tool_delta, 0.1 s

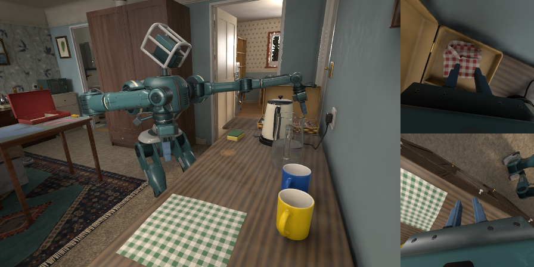R -128 304 665, 1 100 -1, -32 1 95, 25. L 624 302 1241, 29 95 -7, -25 1 -97, 34. Base. Camera 413, -1 32 95, 100 4 0

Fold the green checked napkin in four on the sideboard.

R500500500 L493500490500495500500
